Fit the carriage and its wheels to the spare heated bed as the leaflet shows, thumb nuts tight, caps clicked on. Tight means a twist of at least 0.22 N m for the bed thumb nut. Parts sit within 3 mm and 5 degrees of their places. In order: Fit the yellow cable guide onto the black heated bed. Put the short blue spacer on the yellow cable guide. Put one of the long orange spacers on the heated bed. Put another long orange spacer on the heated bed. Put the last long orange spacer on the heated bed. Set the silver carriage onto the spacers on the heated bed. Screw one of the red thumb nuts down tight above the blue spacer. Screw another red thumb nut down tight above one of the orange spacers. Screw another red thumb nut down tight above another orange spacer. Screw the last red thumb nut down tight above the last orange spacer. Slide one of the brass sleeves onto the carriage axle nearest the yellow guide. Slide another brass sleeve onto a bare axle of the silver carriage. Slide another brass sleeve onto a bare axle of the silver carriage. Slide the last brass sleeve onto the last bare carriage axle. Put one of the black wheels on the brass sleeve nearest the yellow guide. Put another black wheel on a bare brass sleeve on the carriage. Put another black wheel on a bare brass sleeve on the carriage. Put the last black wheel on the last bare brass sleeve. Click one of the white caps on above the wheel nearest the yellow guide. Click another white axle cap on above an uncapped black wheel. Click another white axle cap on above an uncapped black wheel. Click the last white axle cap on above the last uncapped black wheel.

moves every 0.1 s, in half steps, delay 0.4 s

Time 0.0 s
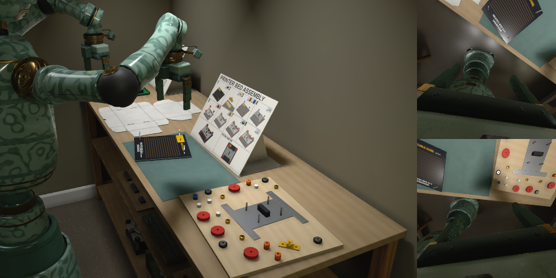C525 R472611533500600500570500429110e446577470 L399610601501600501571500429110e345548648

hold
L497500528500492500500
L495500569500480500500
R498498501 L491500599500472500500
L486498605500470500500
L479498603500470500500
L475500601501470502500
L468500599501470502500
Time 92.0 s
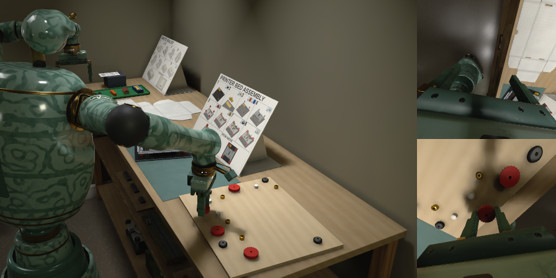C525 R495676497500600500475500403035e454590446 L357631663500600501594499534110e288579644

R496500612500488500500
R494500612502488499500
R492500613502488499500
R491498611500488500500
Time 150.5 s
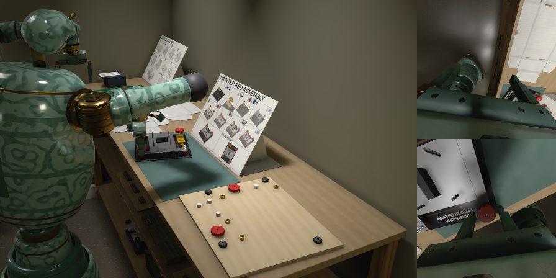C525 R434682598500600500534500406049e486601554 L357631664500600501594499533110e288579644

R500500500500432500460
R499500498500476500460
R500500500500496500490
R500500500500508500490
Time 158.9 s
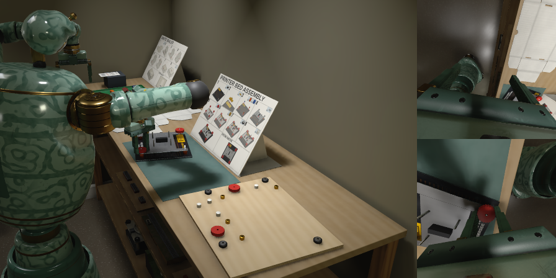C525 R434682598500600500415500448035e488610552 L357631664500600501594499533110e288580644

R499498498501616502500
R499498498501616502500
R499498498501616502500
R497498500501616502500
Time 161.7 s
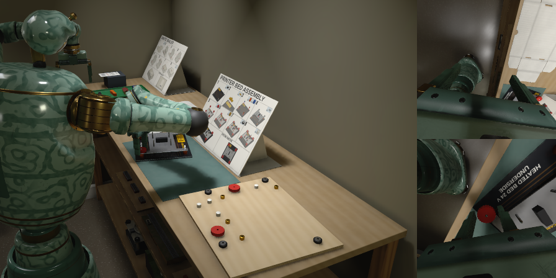C525 R434682598500600500513500599048e487628549 L357631664500600501594499533110e288580644

R499498498500384500500
R499498498500384500500
R500500500500382500500
R500500500500384500500
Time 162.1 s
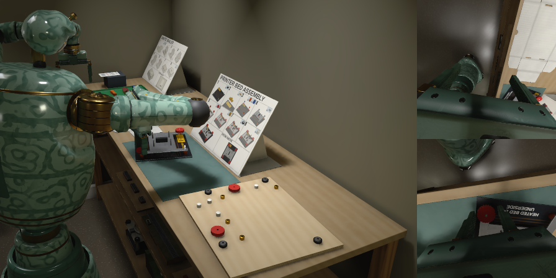C525 R434682598500600500432500573048e488621550 L357631664500600501594499533110e288580644

R499498498500384500500
R499498498500384500500
R500498500500384500500
R502498499500384500500
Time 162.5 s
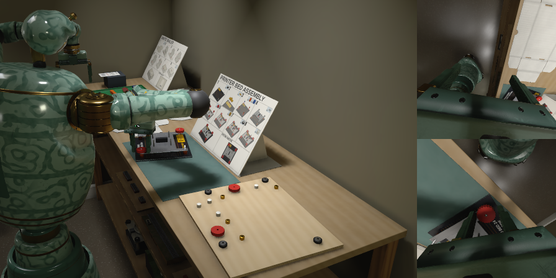C525 R434682598500600500400500495048e488614552 L357631664500600501594499533110e288580644

R502498499500384500500
R499498498500384500500
R499500498498382501500
R499500498498382501500
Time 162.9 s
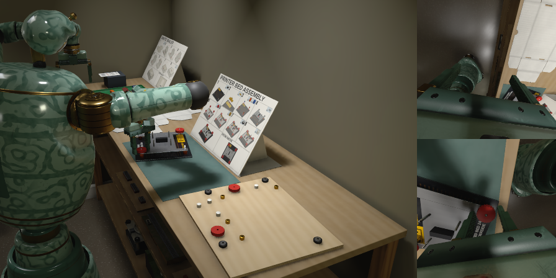C525 R434682598501600500440500420048e487607553 L357631664500600501594499533110e288580644

R500498500500384500500
R500498500500384500500
R499498498500384500500
R500500500500384500500
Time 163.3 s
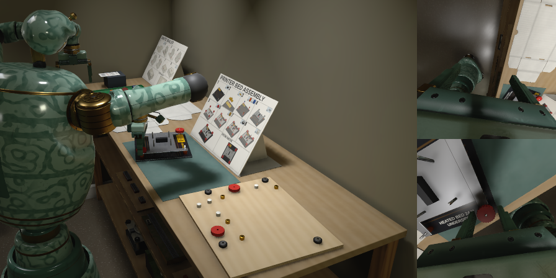C525 R434682598500600500524500403048e486602554 L357631664500600501594499533110e288580644

R502500499500392500460
R500498500500432500460
R499498498500474500464
hold
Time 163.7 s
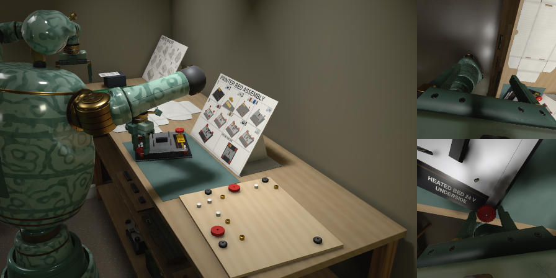C525 R434682598500600500590500456048e484596556 L357631664500600501594499533110e288580644

R499498498500508500500
R499498498500546500500
R499498498500586500500
R499498498500604500500
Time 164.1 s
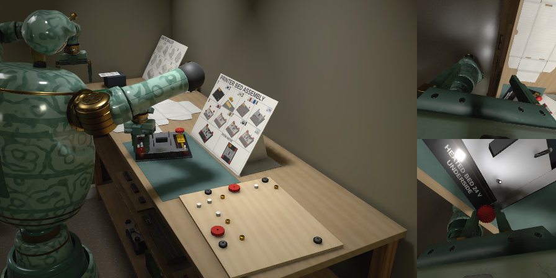C525 R434682598500600500599500485035e484595556 L357631664500600501594500533110e288580644

R499498498500608500500
R499498498500608500500
R499498498500608500500
R499498498500608500500
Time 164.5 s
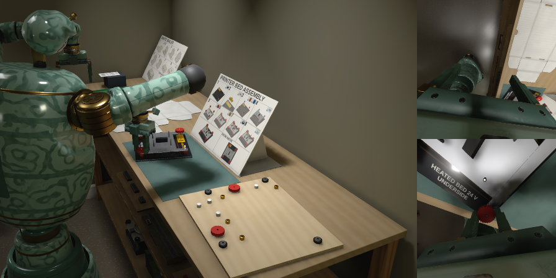C525 R434682598500600500578500437035e485598555 L357631664500600501594499533110e288580644

R499498498500608500500
R499498498500608500500
R499498498500606500500
R499498498500606500500
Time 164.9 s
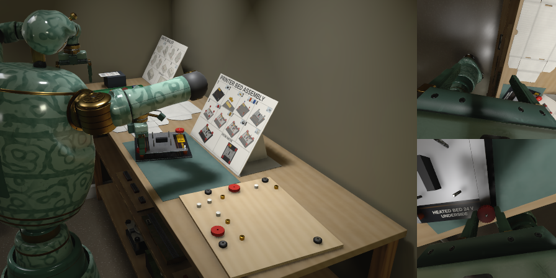C525 R434682598500600500508500400035e486603554 L357631664500600501594499533110e288580644

R499498498501608502500
R499498498501608502500
R499498498500608500500
R499498498500608500500
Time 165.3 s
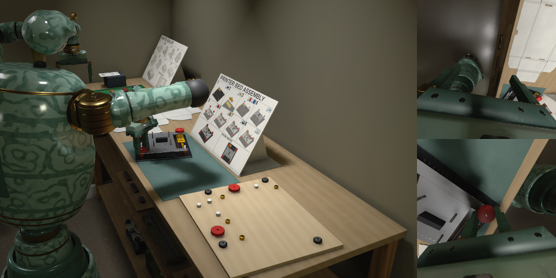C525 R434682598500600500434500425035e487608553 L357631664500600501594499533110e288580644

R499498498500608500500
R499498498500608500500
R497496500500606500500
R497496500500608500500
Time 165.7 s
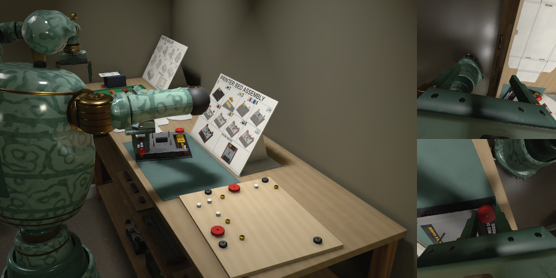C525 R434682598500600500400500497035e488615551 L357631664500600501594499533110e288580644

R499496498501608502500
R500496500501608502500
R500496500501606502500
R500496500501596502500e496520495
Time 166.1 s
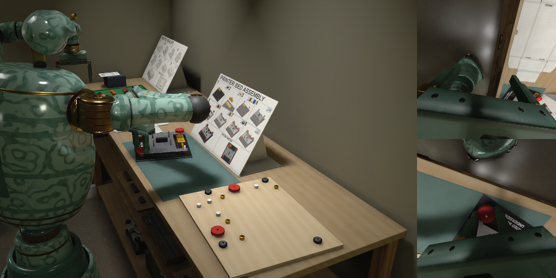C525 R434682598500600500429500570035e488621550 L357631664500600501594499533110e288580644

R500496500500586500500
R500496500500578500500
R500496500500566500500
R500498500500542500500
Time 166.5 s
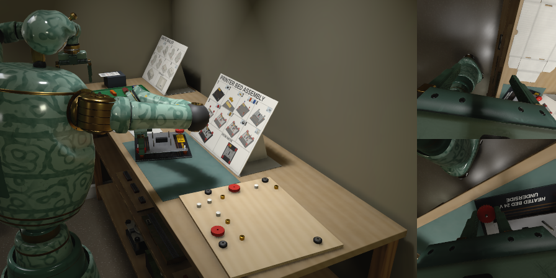C525 R434682598500600500497500600035e487627549 L357631664500600501594499534110e288580644

hold
R502496499500506500500
hold
R502496499500504500513
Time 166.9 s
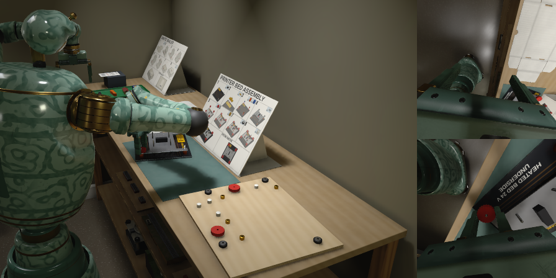C525 R434682598500600500540500592035e486631549 L357631664500600501594499534110e288580644

hold
hold
R499500498
hold
hold
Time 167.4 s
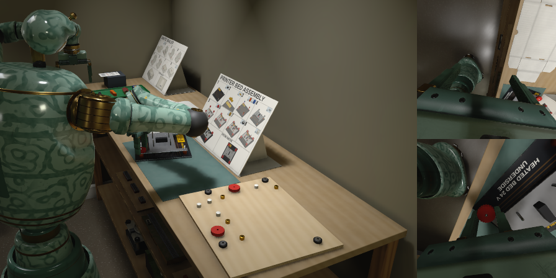C525 R434682598500600500542500591049e487631548 L357631664500600501594499533110e288580644

hold
R500474497500498500500
R506452495500494500510
R530450480500482500500
R558462463500470500500
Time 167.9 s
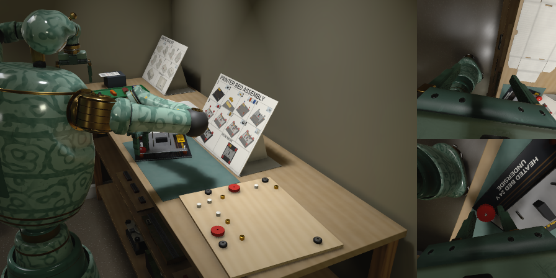C525 R434682598500600500543500590048e487631548 L357631664500600501594499533110e288580644

R575478449500464500500
R578492444500462500500
R578498441499462498500
R577500439499462498500
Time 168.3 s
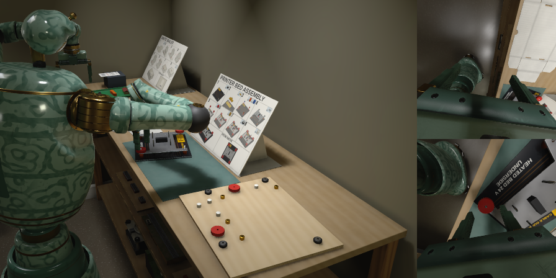C525 R439674595500600500534500594058e491624542 L357632664500600501594499533110e288580644

R574500436500462500500
R572500433500462500500
R568498428499462498500
R567498427499462498500
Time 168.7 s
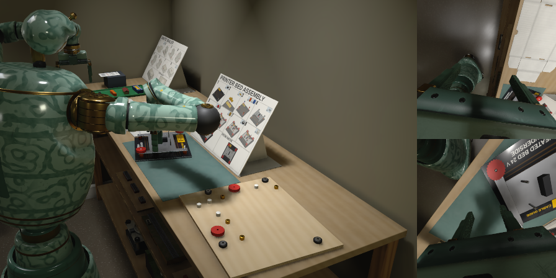C525 R456672583500600500506500600058e497618521 L357631664500600501594499533110e288580644

R563500425500462500500
R559500423500462500500
R556498420499462498500
R555498419499462498500
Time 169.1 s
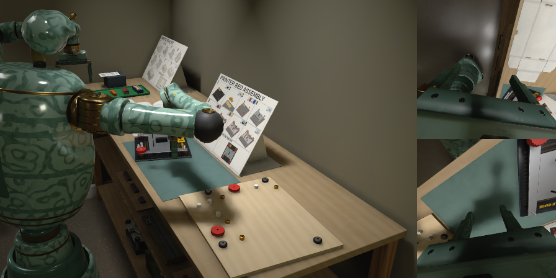C525 R471672568500600500477500597058e496614498 L357631664500600501594499533110e288580644

R549500415499462498500
R545500413500462500500
R542500413500462500500
R540500410500462497500e442486433
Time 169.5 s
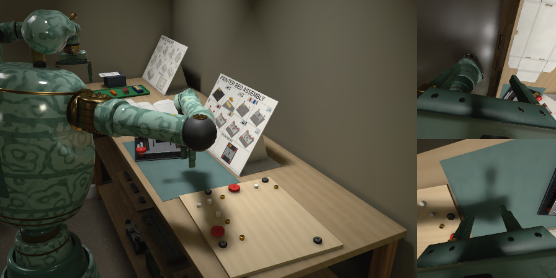C525 R484672552500600500451500587058e488611477 L357631664500600501594499533110e288580644

R534500410499462498500
R530498408500462500500
R528500405500462500500
R525500404499462498500
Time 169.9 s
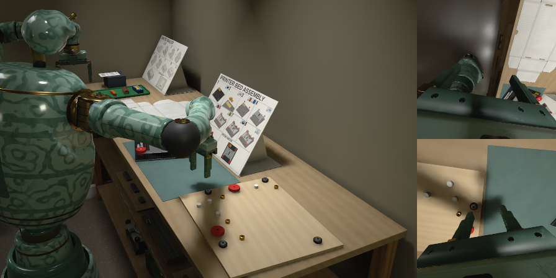C525 R494672533500600500428499569058e477607461 L357631664500600501594499534110e288580644

R519500404499462498500e441482463
R516498404500462500500e442484467
R514498403500462500500e444480473
R509502404500462500500e448480478
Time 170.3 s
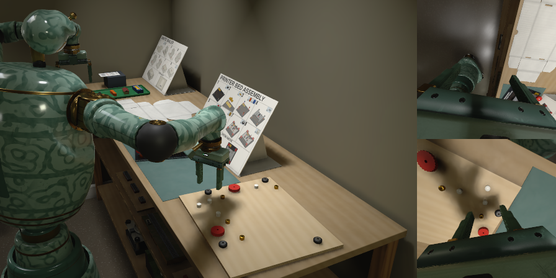C525 R501672512500600501411500546058e463602450 L357631664500600501594499533110e288579644

R506514410499462498500e458486483
R505526421499466498500e469494487
R502536449500476500500e484504493
R501538476500486500500e499510498
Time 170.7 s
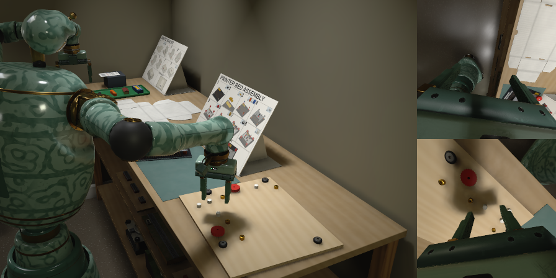C525 R504672491500600501402500520058e451598443 L357631664500600501594499533110e288580644

R501524494e507508502
Re503502500
hold
hold
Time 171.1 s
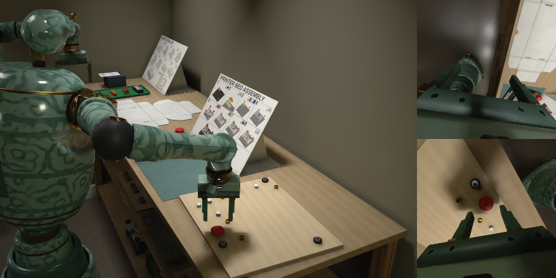C525 R505678477500600501400500498058e447598442 L357631664500600501594499534110e288580644

hold
hold
hold
R500508500500500500490
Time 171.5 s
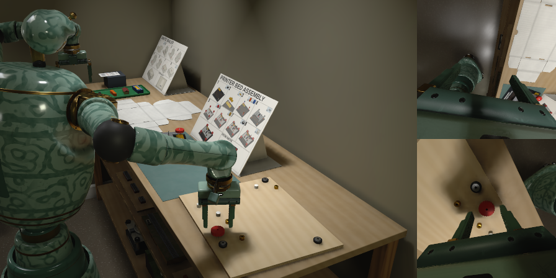C525 R505680477500600500400500497058e447599442 L357631664500600501594499533110e288579644

R500516500
R500520500
R499520498
R499518498
R500512500
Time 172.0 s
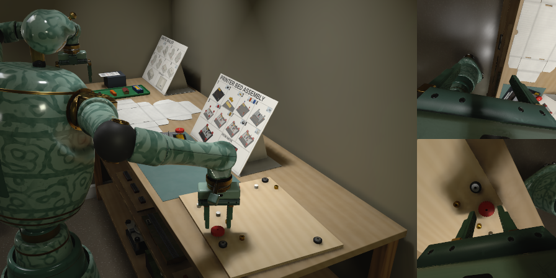C525 R505682477500600500400500497048e448599442 L357631664500600501594499533110e288579644

hold
R500500500
R500500500500500500460
R500500500500500500460
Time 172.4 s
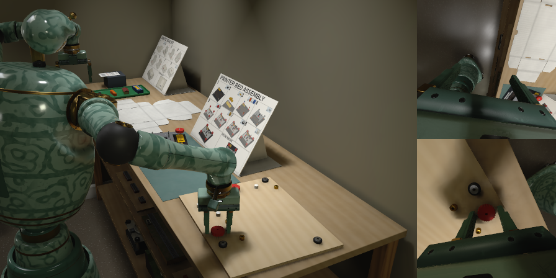C525 R505686477500600500400500497048e449600442 L357631664500600501594499533110e288579644

R499500498500500500463
hold
hold
hold
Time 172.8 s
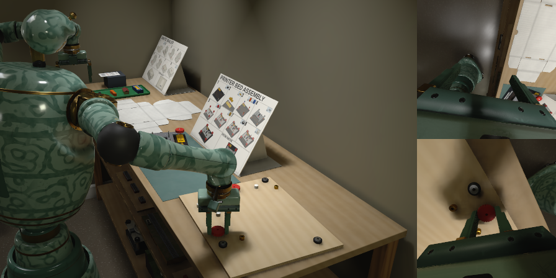C525 R505686477500600500400500497036e449601442 L357631664500600501594499533110e288579644

R500474500500496500500e493494498
R500448503500492500500e487482497
R494432518500480500500e490472500
R489430537500468500500e497470505
R484452562500462500500e513480510
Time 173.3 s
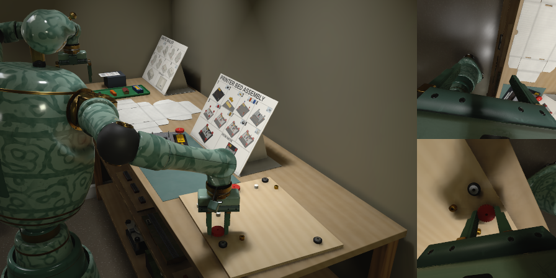C525 R505686477500600500400500496036e448600442 L357631664500600501594499533110e288579644

R481480583500460500500e534496516
R480496592500460500500
R478500593501462502500
R477500592501462502500
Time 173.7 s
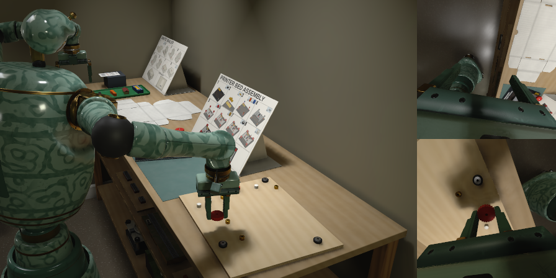C525 R504671482500600500402500479036e448595443 L357631664500600501594499533110e288579644

R477498592500462500500
R479498590500462500500e561520536
R479500590503462500500
R480500592502462499500
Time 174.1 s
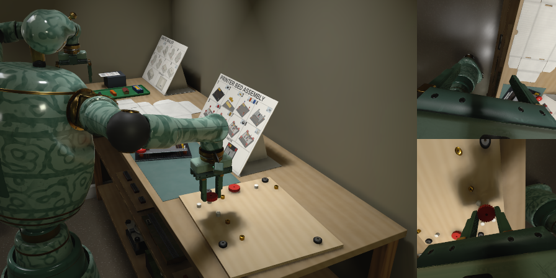C525 R499670502500600500413500451036e459595448 L357631664500600501594500533110e288579644

R480498592500462500500
R478498593500460500500
R479500590500460500500
R479500590502462499500
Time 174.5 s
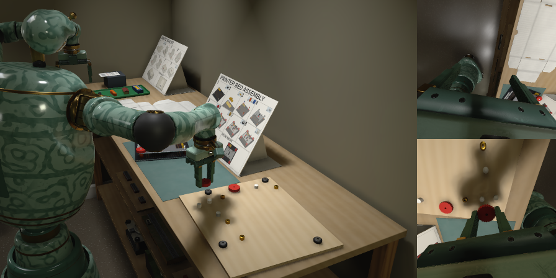C525 R495670522500600500430500428036e473600458 L357631664500600501594499533110e288579644

R479498590503462500500
R480498592501462502500
R480498592500462500500
R478498593502462499500
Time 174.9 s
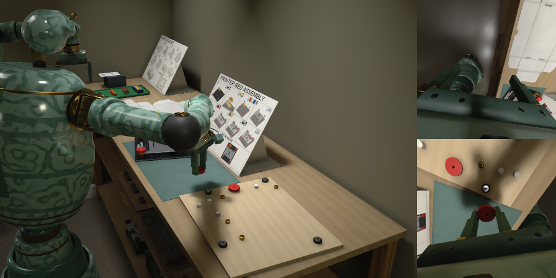C525 R490671542500600499454499411036e486608473 L357631664500600501594499533110e288579644

R478498593502462499500e523528597
R479500590502462499500e516516598
R479498590502462499500
R480498592502462499500
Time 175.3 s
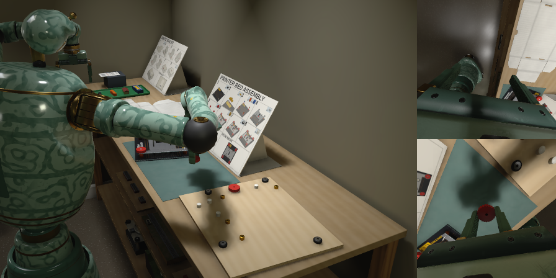C525 R485670563500600500481500402036e494618494 L357631664500600501594500533110e288579644

R480498592500462500500
R477500589500462500500
R481502583503464500500
R485512564503474500500
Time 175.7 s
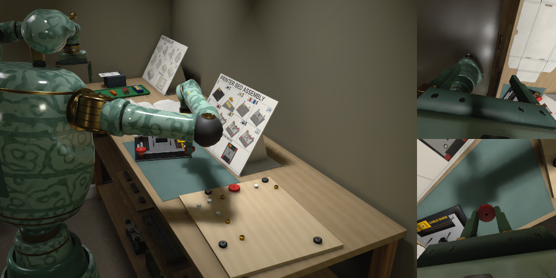C525 R481670583500600500510500401036e497621515 L357631664500600501594500533110e288579644

R490518542502486499500
R495514519502494499500
hold
hold
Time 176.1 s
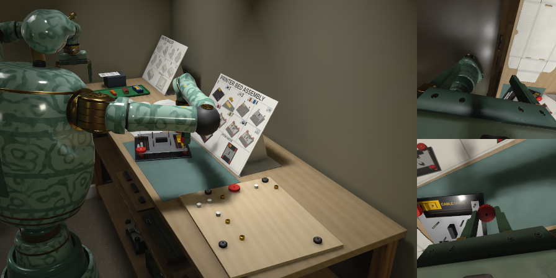C525 R476671601500600500537500407036e494621533 L357631664500600501594500533110e288579644

hold
hold
hold
hold
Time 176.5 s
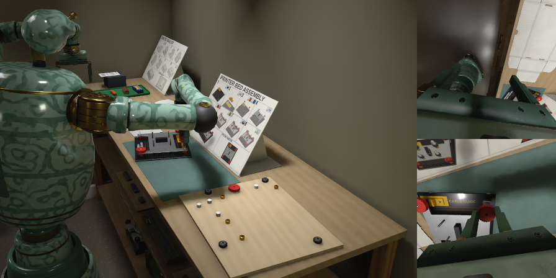C525 R476673605500600500541500409036e494622535 L357631664500600501594499533110e288579644

R502512499
R502522499
R500520500
R500510500
R499508498
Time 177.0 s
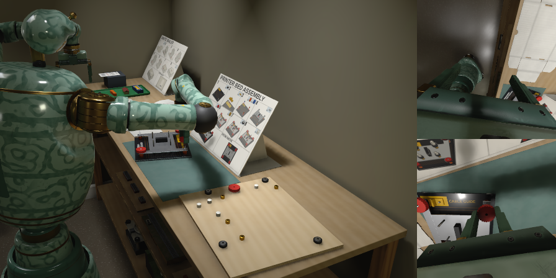C525 R476674605500600500540500409036e494622535 L357631664500600501594499534110e288579644

R499510498
R500508500
hold
hold
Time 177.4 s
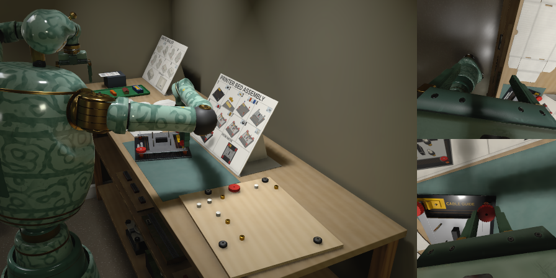C525 R476678605500600500540500409036e493624535 L357631664500600501594499533110e288579644

hold
R499504498
R500510500
R500510500
R499508498
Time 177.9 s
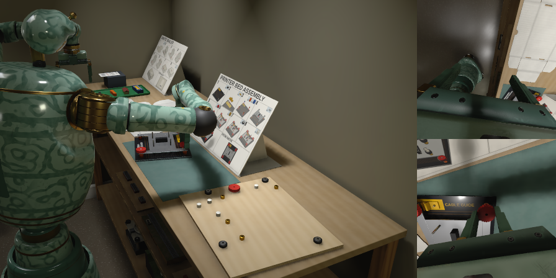C525 R476679605500600500540500409036e493624535 L357631664500600501594499533110e288579644

hold
hold
R500502500501548502500
R500502500501596502500e496526498
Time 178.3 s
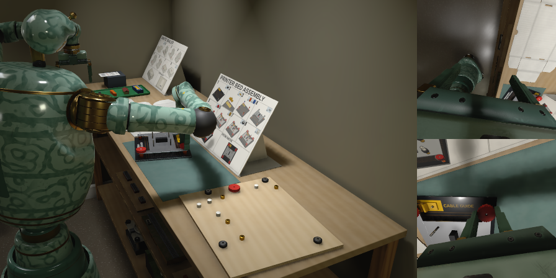C525 R476681605500600500540500409036e493625535 L357631664500600501594499533110e288579644

R500502500500614500500
R500502500500616500500
R500502500501616502500
R501502502501616502500
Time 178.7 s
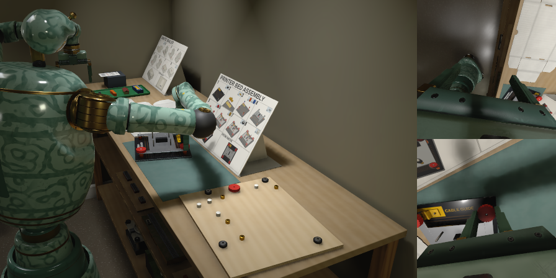C525 R476681605500600500507500400036e493627535 L357631664500600501594499533110e288579644

R501502502500616500500e497506500
R501502502500616500500e500496500
R503502500500616500500
R503502500500616500500e500504500
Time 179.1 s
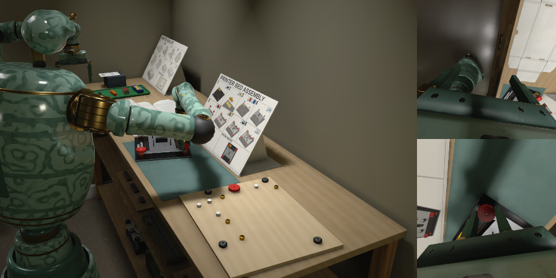C525 R476681605500600500437500422036e492631535 L357631664500600501594499533110e288579644

R503502500500616500500e502496499
R503502500500616500500e500498500
R503502500501616502500e499504498
R503502500501616502500e502502499
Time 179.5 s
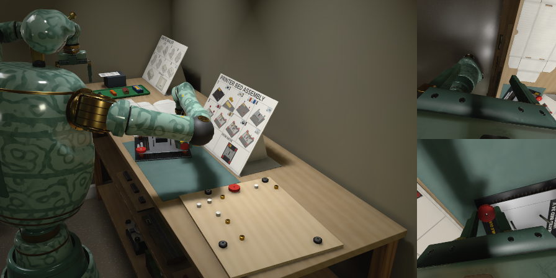C525 R476681605500600500400500508036e491632535 L357631664500600501594499533110e288579644

R502502499501616502500e502500499
R502502499501616502500
R502502499501616502500e499504498
R502502499501616502500e502496499
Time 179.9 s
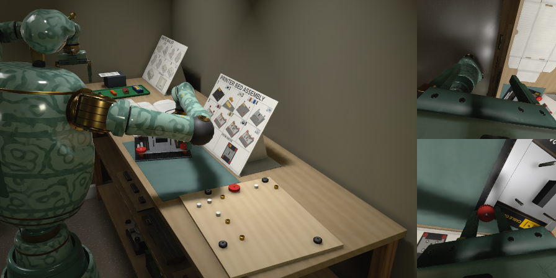C525 R476681605500600500441500581036e491632535 L357631664500600501594499534110e288579644

R502502499501616502500
R502502499500616500500e499504498
R502502499500616500500e502496499
R502502499500616500500
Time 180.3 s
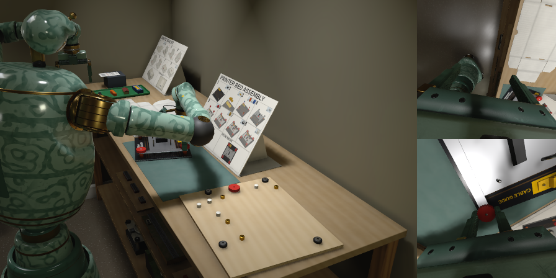C525 R476681605500600500523500597036e491632535 L357631664500600501594499534110e288579644

R502502499500616500500
R502502499501608502500
R502502499501568502500
R502502499500524500500
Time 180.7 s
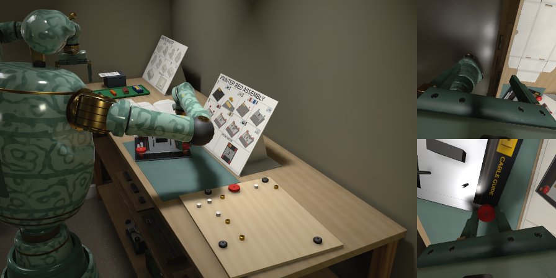C525 R476681605500600500589500546036e491633535 L357631664500600501594499534110e288579644

hold
hold
R502502499500500500513
hold
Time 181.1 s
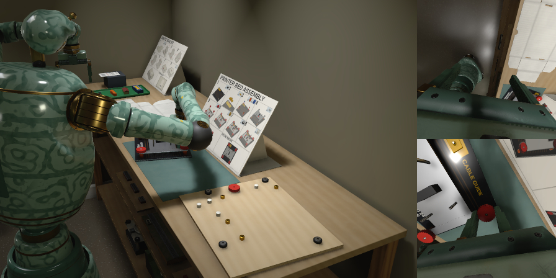C525 R476681605500600500600500496036e490637535 L357631664500600501594499534110e288579644

hold
hold
R499498498500474500500
R499498498500430500500
R500498500500398500500
